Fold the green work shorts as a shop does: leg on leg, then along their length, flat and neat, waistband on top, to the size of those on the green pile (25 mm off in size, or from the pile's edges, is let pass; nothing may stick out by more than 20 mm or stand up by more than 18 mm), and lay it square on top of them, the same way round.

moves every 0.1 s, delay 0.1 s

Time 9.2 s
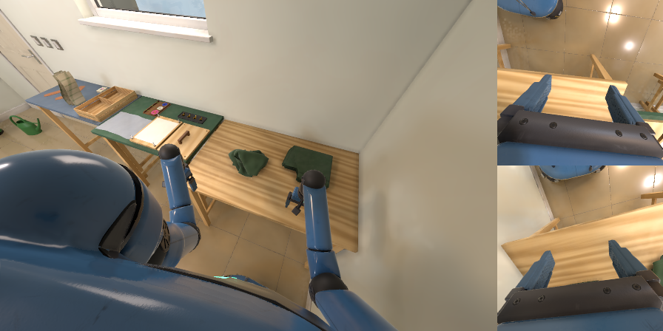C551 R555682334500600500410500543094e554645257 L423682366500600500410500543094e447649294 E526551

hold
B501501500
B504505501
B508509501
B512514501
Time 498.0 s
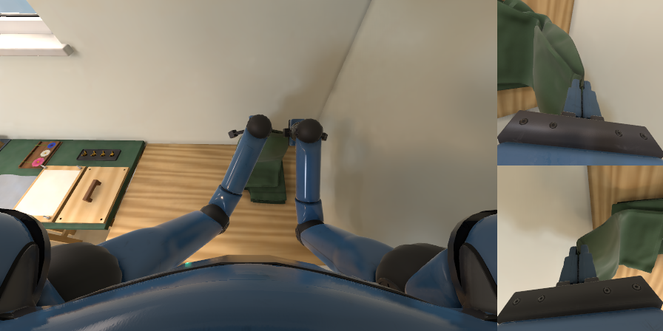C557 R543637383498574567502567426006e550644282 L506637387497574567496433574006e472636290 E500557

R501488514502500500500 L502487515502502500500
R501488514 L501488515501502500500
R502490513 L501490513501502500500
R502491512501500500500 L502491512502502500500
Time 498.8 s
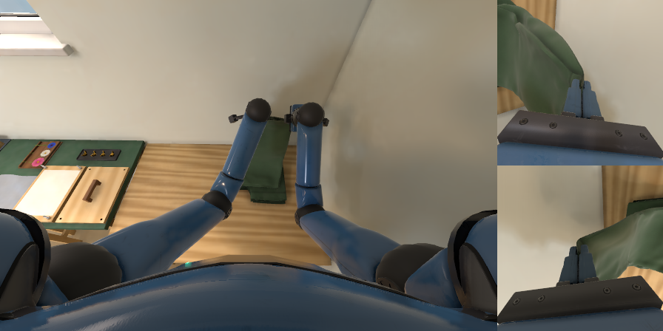C557 R544630393498572569502569428006e550639292 L507630398500572570500430572006e474630298 E500557

R503499503 L503499503
R503499503 L503498503
R502499502501500500500 L503499503
R502499501 L502499502
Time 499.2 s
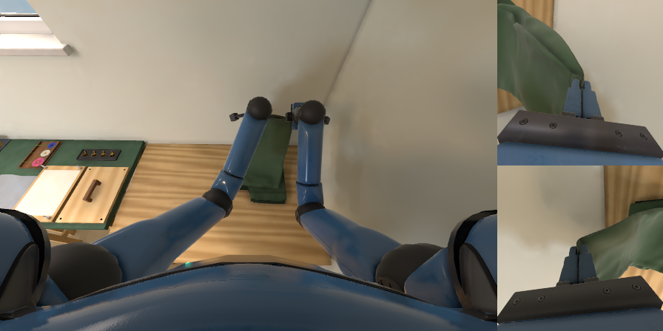C557 R545630395498572569502569428006e550639293 L508630400500572570500430572006e475629299 E500557

L501499500
hold
hold
hold
hold
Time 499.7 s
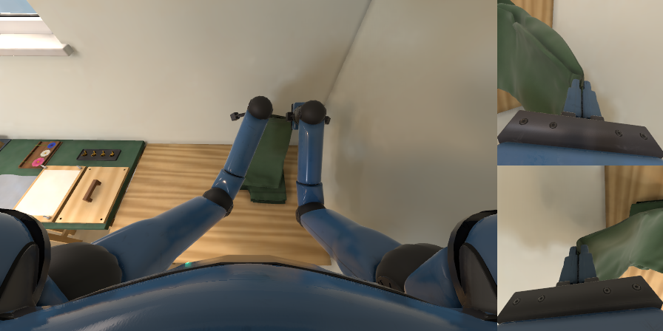C557 R545630395498572569502569428006e551639293 L508630400500572570500430572006e475629299 E500557

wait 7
R500504505 L500504504
R500509510 L500509509499501500500
R500512514499500500500 L499512513
R500514517 L499514515
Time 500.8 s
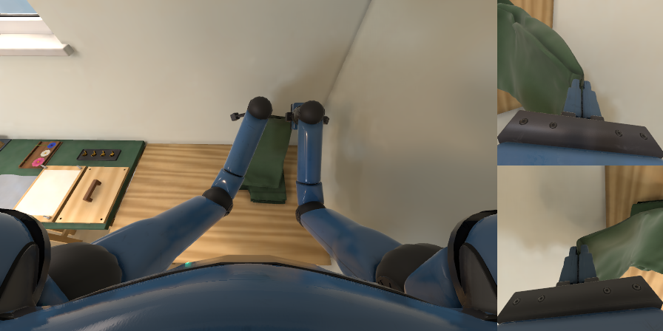C557 R545632397498572569502569428006e550638293 L508632402500572569500431572006e475628300 E500557

R499516518 L499515517500501500500
R499516517500500500500 L499516517
R499516516 L500517516499501500500
R500517516500500500500 L500517515
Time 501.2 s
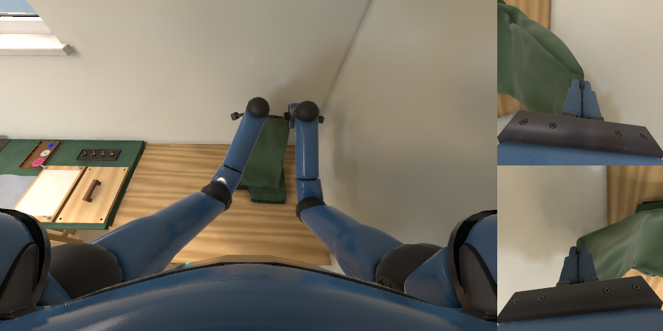C557 R545640406498573568502568427006e550636296 L508640410501573568501432573006e474625303 E500557

R500519517499500500500 L499517516500501500500
R499520517 L499519516
R499519517 L499519516500501500500
R499518516500500500500 L499518515
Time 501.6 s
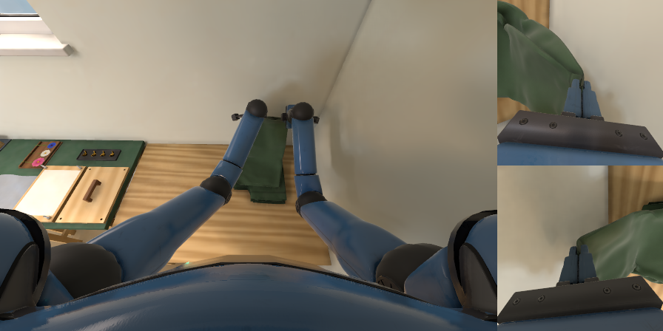C557 R545648413498574567502567426006e550634299 L508647417502574567502432574006e474622307 E500557

R499517514499500500500 L499517513499501500500
R500517513 L499517512
R500517512499500499500 L500517512
R500517512 L500517512499500500500
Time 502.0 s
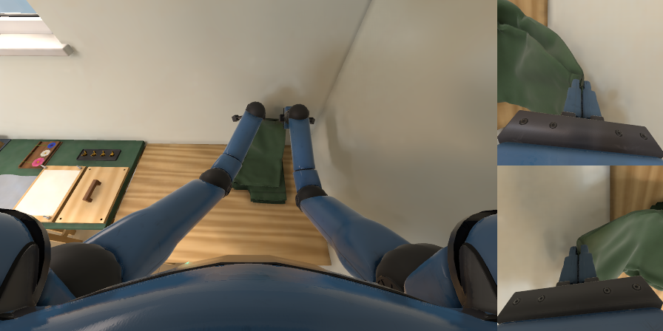C557 R545657420498575566502566425006e550630304 L507657424502575566502434575006e474616312 E500557

R499516512499500500500 L500515511
R499514511 L500513510499501500500
R500511508499500500500 L500511508
R500509505 L499508506499500500500
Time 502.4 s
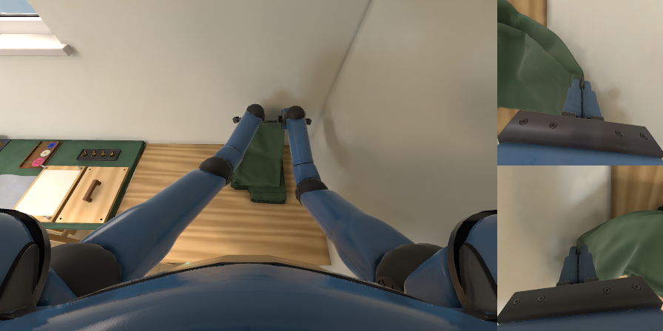C557 R544664425498576565502565424006e550627308 L507664429503576565503435576006e476607318 E500557

R500504502 L499504502
L500500500
R500499499
hold
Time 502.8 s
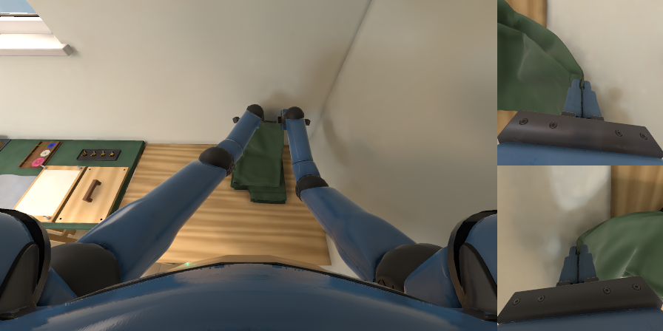C557 R545666427499576564502565424006e550626309 L507666430502577564502436576006e476604320 E500557

hold
hold
hold
hold
hold
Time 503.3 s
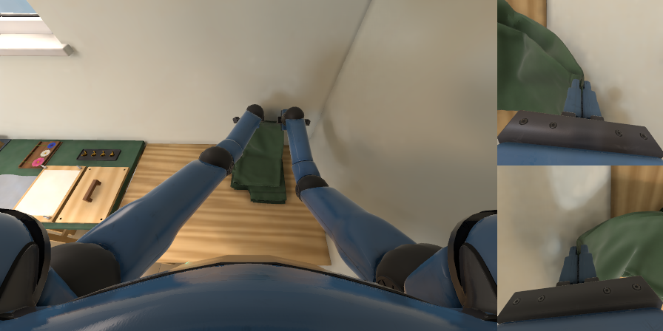C557 R545666427499576564502565424006e550626309 L507666430502577564502436576006e476604320 E500557

R499500494498500500500 L500500494498499500500
R499502489496500500500 L499502489496498500500
R500504485495500500500 L500503484496497500500
R500504482495500500500 L500503482496497501500
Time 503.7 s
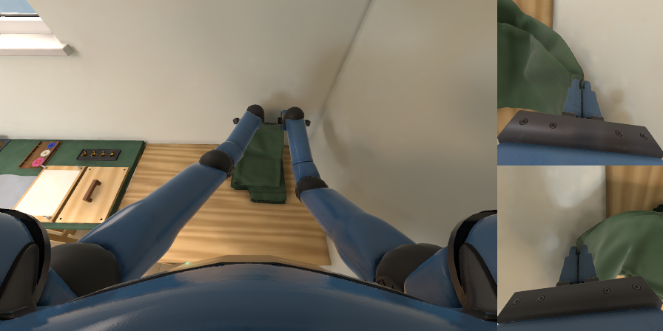C557 R544667424499579561502561421006e550627308 L507667427501579561501439579006e476606319 E500557

R500505480495500500500 L500505480495497501500
R499505479496500500500 L500505480496497500500
R499506479496500500500 L499506479496497500500
R500506480495500500500 L499505480495497500500
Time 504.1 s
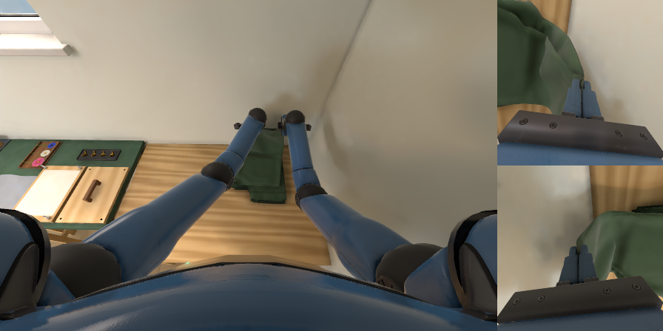C557 R544669415498583556502556417006e550631304 L507669418498583556497444583006e476614313 E500557

R500505481496500500500 L500505481496497500500
R500506482496500500500 L500506482497498500500
R499506482497500500500 L500507482497498500500
R499507482497500500500 L500506482497497499500
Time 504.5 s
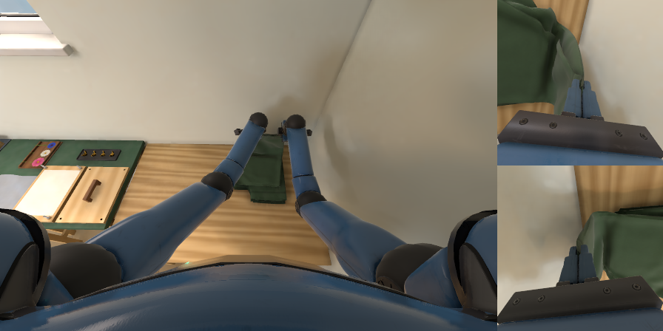C557 R544672407498586551502551414006e550635299 L507672410496586551494449586006e475620308 E500557

R500507481497500500500 L499507481497497500500
R500507481497500500500 L499508481497497500500
R500509481497500499500 L500508481497497500500
R500510481497500499500 L500509480497497500500
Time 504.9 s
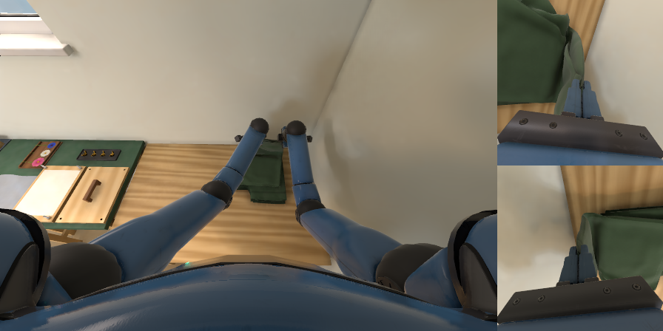C557 R544675399499588547502547412006e550638293 L507675402494588547489452587006e474625303 E500557

R500512479500500500500 L500512479500498500500
R499514477504500501500 L499515477504499500500
R499516476505500500500 L499516476505500501500
R500516475505500500500 L500516476505500501500
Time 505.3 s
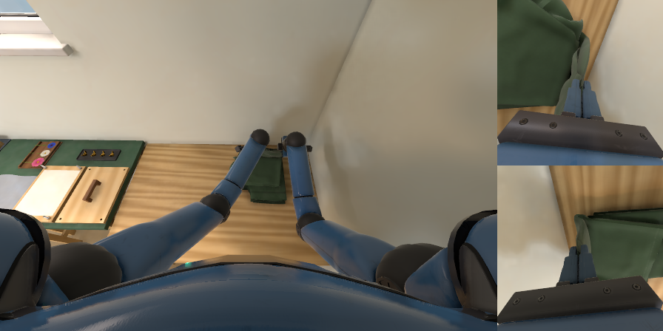C557 R544681389499587549502549413006e551644283 L506681392493587549487451586006e472632295 E500557

R500514479505500500500 L499514479505500501500
R499512484505500500500 L499512484505500501500
R499507492 L500507492
hold
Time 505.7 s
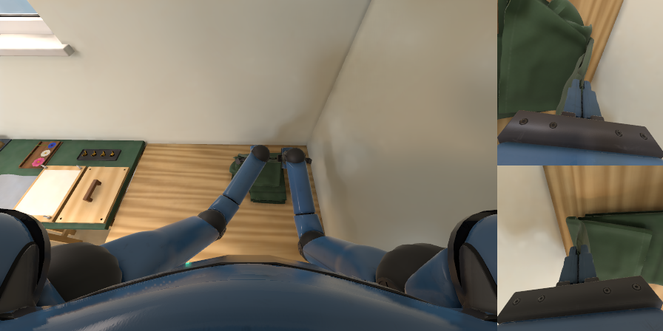C557 R544687381499583555503555417006e551648271 L506687385492583555488444582006e470640285 E500557

hold
hold
hold
hold
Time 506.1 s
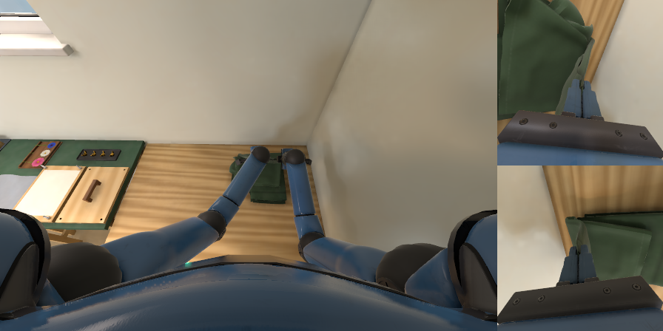C557 R544687381499583555503555417006e551649269 L507687384492583555488444582006e469640284 E500557

hold
hold
hold
hold
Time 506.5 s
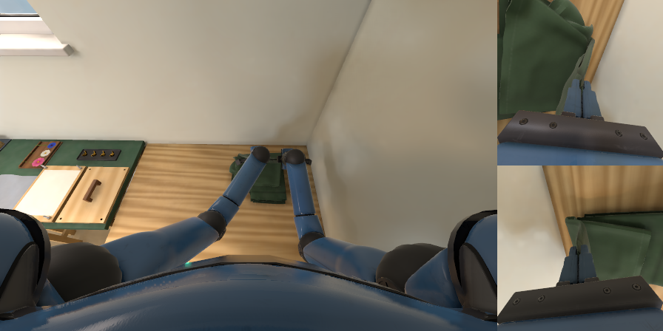C557 R544687381499583556503556417006e551649270 L507687385492583555488444582006e469640284 E500557

hold
hold
hold
hold
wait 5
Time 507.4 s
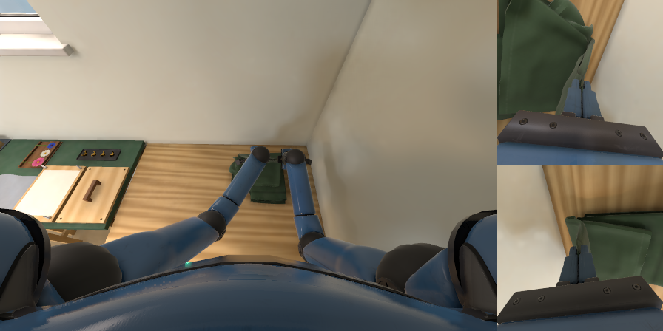C557 R544687381499583555503556417006e551649269 L507687385492583555488444582006e469640284 E500557

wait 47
R500505494504500500500 L500504494504501500500
R500510489507500501500 L500510489507502500500
R500514484507500501500 L500514484507502501500
R500515482508500500500 L500515482507502501500
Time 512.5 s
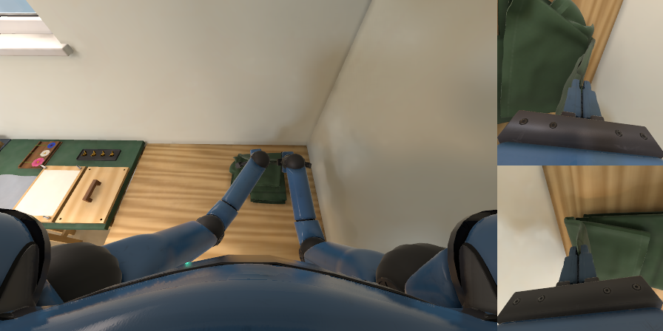C557 R544690378498579561502561421006e552650261 L507691381493579560490439579006e467643277 E500557

R500519480508500500500 L500518480508503501500
R500520480508500500500 L500520480508503501500
R500518481508500500500 L500519481508502501500
R500517482507500500500 L500517482507502500500
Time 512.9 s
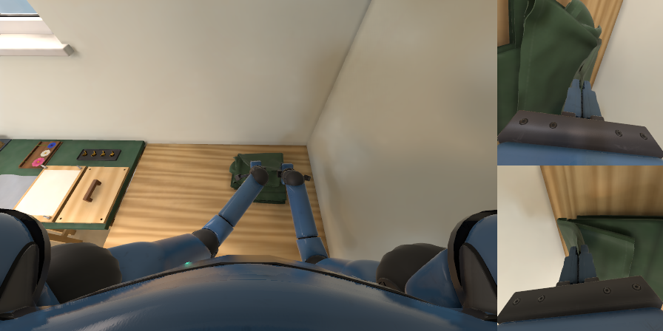C557 R544699370498572570502570428006e553652248 L507699373494572569494430572006e462648268 E500557

R500517483507500500500 L499517483507503500500
R500516483507500500500 L500516484507504500500
R500514484507500500500 L500515484507504500500
R500514485507500501500 L500514485507503500500
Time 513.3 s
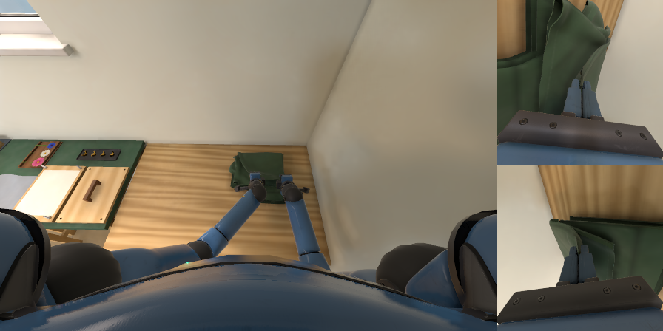C557 R544705363498565576502576435006e554652241 L507705367497565576497424565006e459649262 E500557

R500514486507500501500 L500513486507503500500
R501513486507500500500 L500513486507504500500
R500510487507500500500 L500510487507504500500
R500508487507500500500 L500508487507503500500
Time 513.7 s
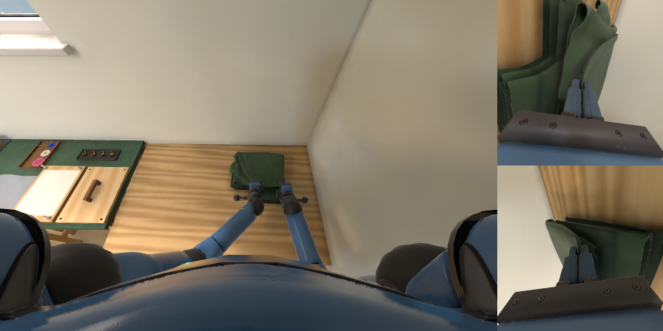C557 R544711357498557582502582443006e555651234 L507711360501557582500418557006e455651257 E500557

R500506488505500500500 L500506488505502500500
R500505488503500500500 L499505489503502500500
R500504490 L500504490502502500500
R500504490502500500500 L500504490502502500500
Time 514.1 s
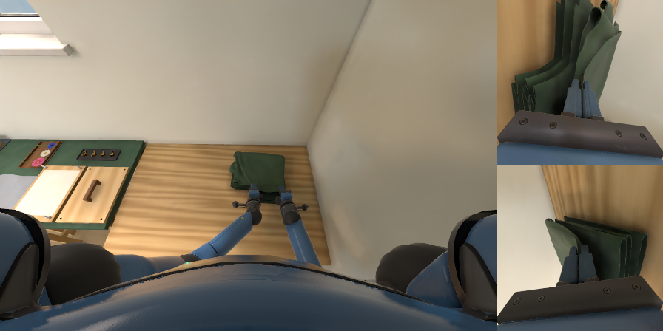C557 R544714352498550586502586450006e556650230 L506714355504550586502414550006e453651253 E500557

R501503490 L500504490502502500500
R500503491502500500500 L500503491502502500500
R500501493 L501501493
R500501494501500500500 L500501495501501500500
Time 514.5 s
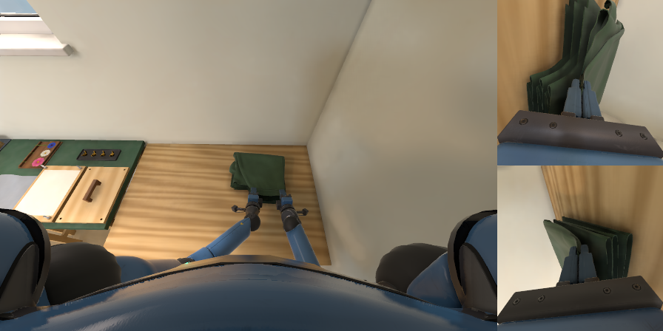C557 R544716347497548588502588452006e557650226 L507716351507548588503412548006e451652250 E500557

R501501497501500500500 L500501497501501500500
hold
hold
R500499500
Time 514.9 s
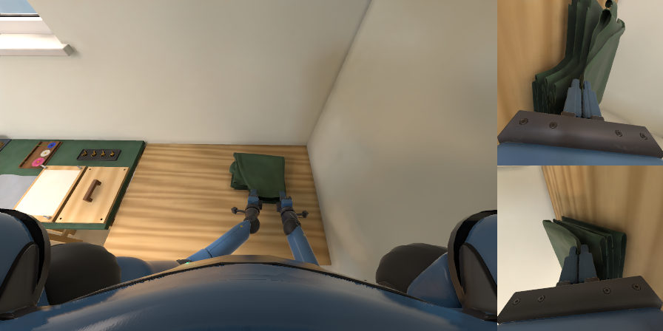C557 R544717346497547588501588453006e557650226 L507717349507547588504412547006e450652250 E500557

R500498500 L500498500
R500494503499500500500 L500493503499500500500
R501488506498500500500 L500488506498499501500
R500482509497500500500 L500484509497498501500
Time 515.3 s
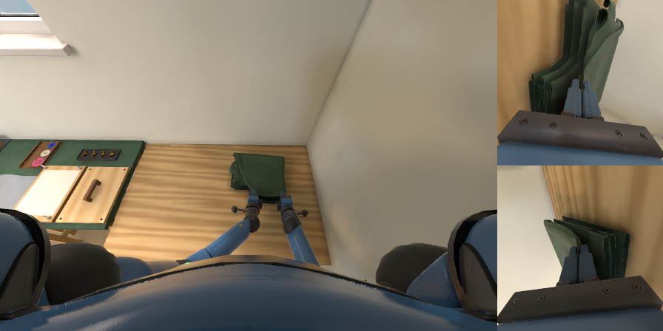C557 R544715347498548588501588452006e557650226 L507715350507548587504412548006e450652250 E500557

R500480510497500500500 L500480511497498500500
R500478512497500500500 L500478511497499500500
R500476512497500500500 L500476511497499500500
R500473510495500500500 L499473511495498500500
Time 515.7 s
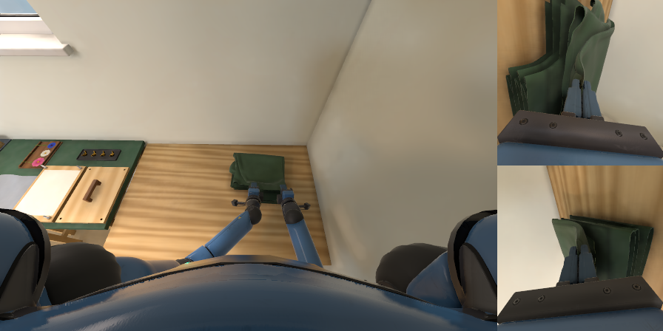C557 R544705353497553585501585447006e556650227 L507705356505553585503415553006e450652251 E500557

R500470509493500500500 L499470510493498501500
R499466510493500499500 L499467509493498501500
R499464510493500499500 L500464510493498500500
R500462509492500500500 L500462510492498500500
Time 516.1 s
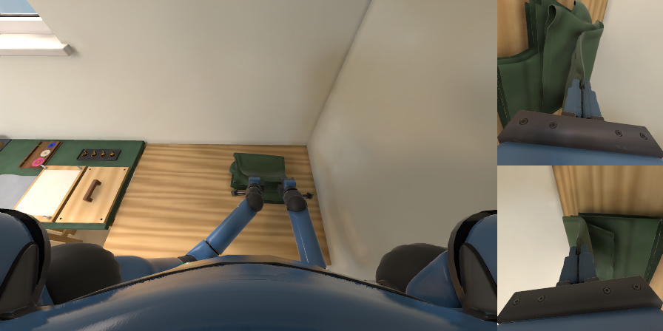C557 R544692356498561579502580439006e556650230 L506692359502561579502420561006e452651253 E500557

R500461509492500500500 L500461509492498500500
R499463508492500500500 L499462508492498500500
R499464507492500500500 L499464507492498501500
R499466506493500500500 L499466506494499501500
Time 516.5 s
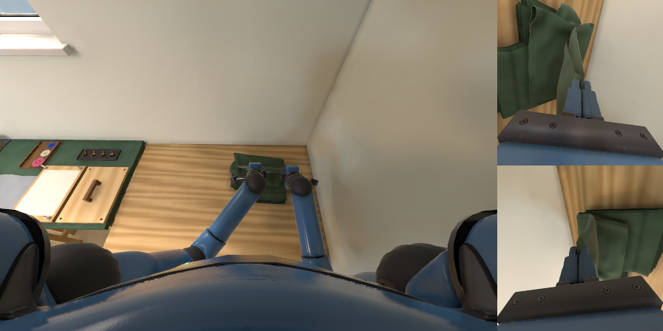C557 R543674360498571571502571429006e554652242 L506674363500571570500430571006e458650261 E500557

R499467505495501500500 L499466506495500500500
R499467505495501499500 L499467505495500500500
R498468504495500499500 L499468505495499500500
R498469504495500500500 L498469504496499500500
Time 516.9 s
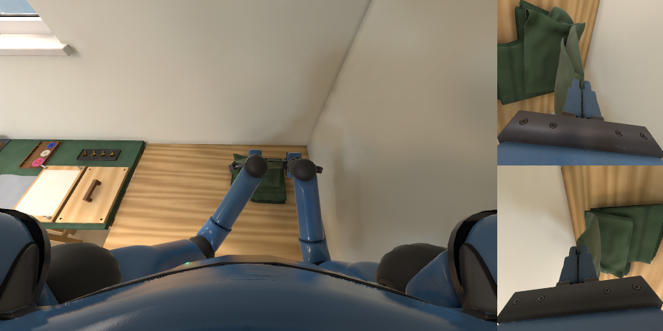C557 R543659362499576565502565424006e552651254 L506659366500576565500435576006e463647269 E500557

R499471504495500500500 L499470503496500500500
R499473503495500500500 L499472502495500500500
R499474501496500500500 L499474502495500500500
R499476500 L498476501
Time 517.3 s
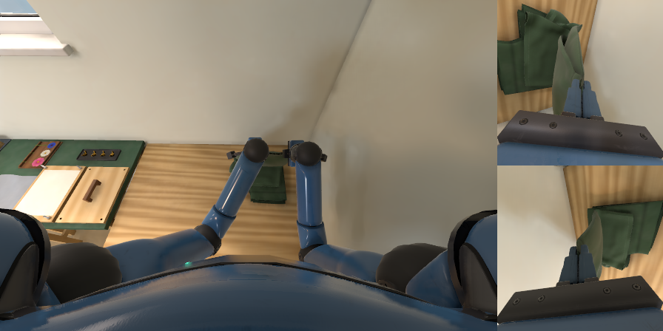C557 R542647363499580560502560420006e551649266 L505647367500580560500440580006e467644277 E500557

R499477500 L498477500500500500500
R498477500501500500500 L499478500
R498478500 L499479500501499500500
R499480500501500500500 L499480500
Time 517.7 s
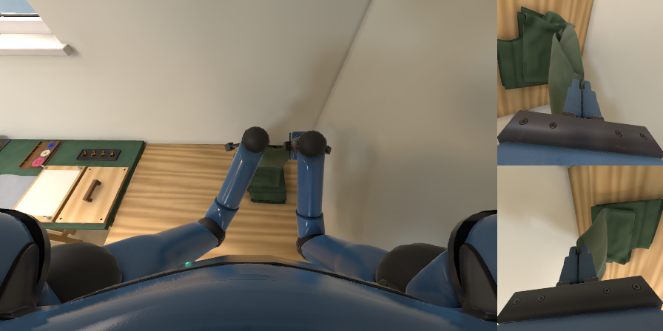C557 R542637364498580560502560420006e550648273 L505637367500580560499440580006e470641281 E500557

R499483501 L499482500501500501500
R499486501501500500500 L499485501
R499488500 L499489500501500500500
R500493499 L499493500
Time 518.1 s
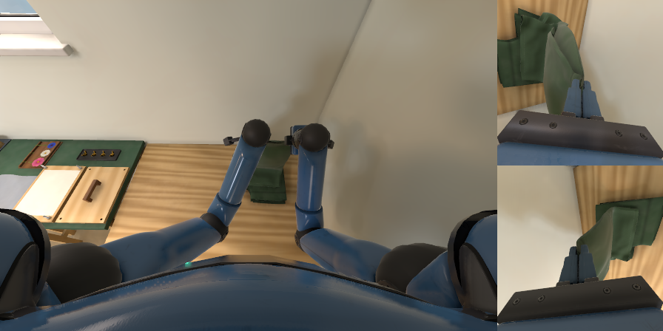C557 R541631364498579561502561421006e549646277 L504631367499579561500439579006e471640283 E500557

hold
L500499499
hold
R500500500
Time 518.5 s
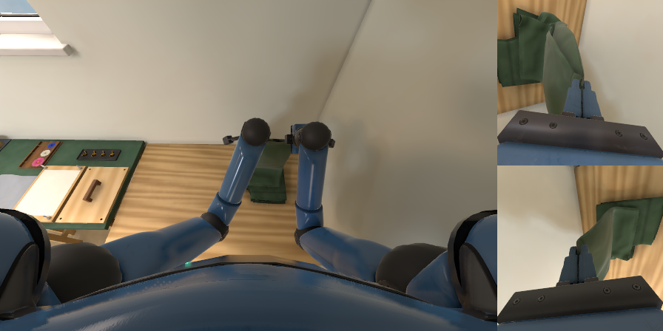C557 R541630364498579561502561421006e549646278 L504630367500579561500439579006e472639284 E500557

hold
R500500500
hold
hold
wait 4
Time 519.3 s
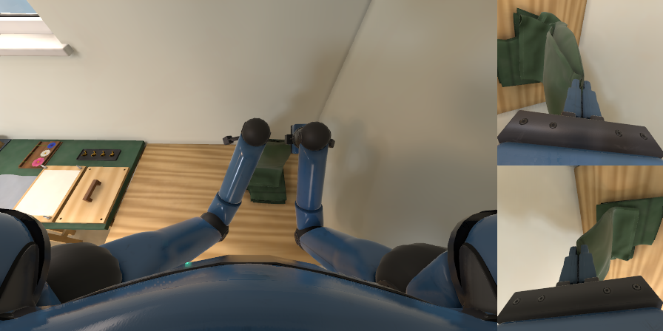C557 R541631364498579561502561421006e549646278 L504630367500579561500439579006e472639284 E500557

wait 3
R498499500501500500500 L499498499501500500500
R496498500 L497497499
R495497499501500500500 L495497499
R495496498 L494497499501500500500
R494496498501500500500 L494496498
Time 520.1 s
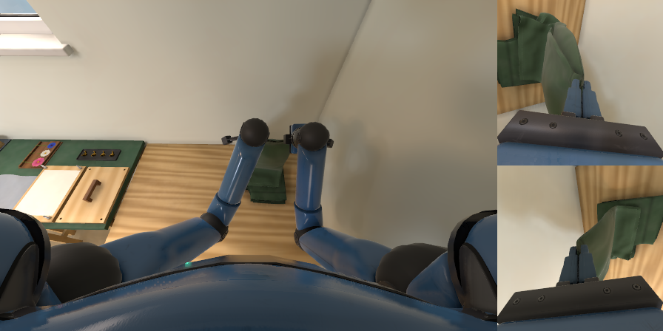C557 R540630364498578562502562422006e548646278 L503630367500578562500438578006e471640284 E500557

R494496499 L494496498501500500500
R494496499501500500500 L494496498501500500500
R495496499 L495496498501500500500
R495497499501500500500 L496497498
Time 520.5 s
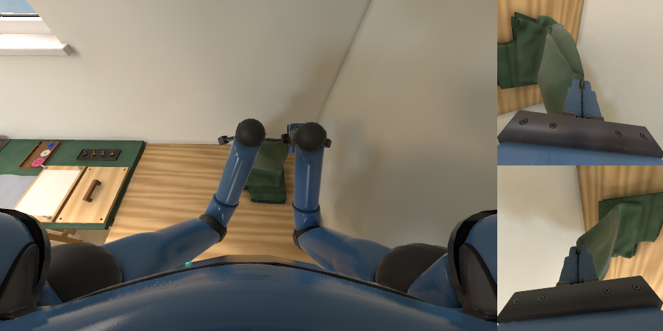C557 R537628364498577564502564423006e547646278 L500628367500577564500436577006e470640283 E500557

R496498499 L496498499501500500500
hold
R500499500
hold
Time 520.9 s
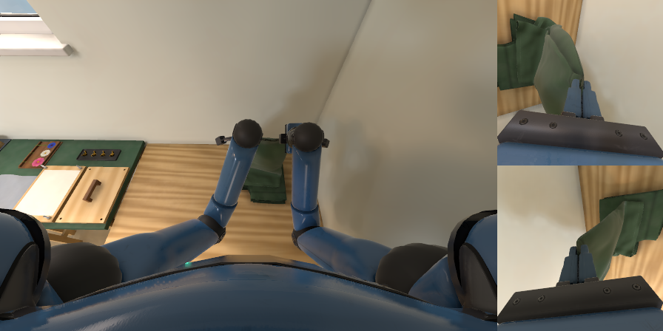C557 R536628364498577564502564423006e547646278 L499628366500577564500436577006e469641283 E500557

hold
hold
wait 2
R501498504 L501498504
R503498509501500500500 L503497510
